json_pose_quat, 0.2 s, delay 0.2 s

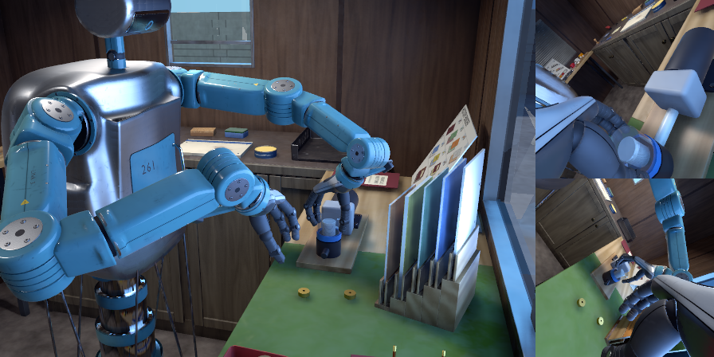R 470 -170 185, 34 15 -93, 0 99 16, 50, tips 15 14 124, 21 79 125, 4 79 125. L 494 145 95, 0 0 -100, 91 -42 0, 57, tips 15 -11 125, 21 -83 126, 4 -81 125. Base. Camera 692 -979 602, -28 90 -33, 96 29 -2
{"right": {"position": [0.470, -0.170, 0.185], "rotation": [0.174, 0.014, 0.981, 0.080], "gripper": 0.050, "thumb": [0.015, 0.014, 0.124], "index": [0.021, 0.079, 0.125], "middle": [0.004, 0.079, 0.125]}, "left": {"position": [0.494, 0.145, 0.095], "rotation": [0.000, 0.842, 0.540, -0.003], "gripper": 0.057, "thumb": [0.015, -0.011, 0.125], "index": [0.021, -0.083, 0.126], "middle": [0.004, -0.081, 0.125]}, "base": [0.000, 0.000, 0.000]}

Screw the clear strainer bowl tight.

{"right": {"index": [0.021, 0.080, 0.125]}, "left": {"position": [0.495, 0.147, 0.095], "rotation": [0.000, 0.842, 0.540, -0.001], "gripper": 0.065, "thumb": [0.015, -0.007, 0.125], "index": [0.021, -0.086, 0.126], "middle": [0.004, -0.085, 0.125]}}
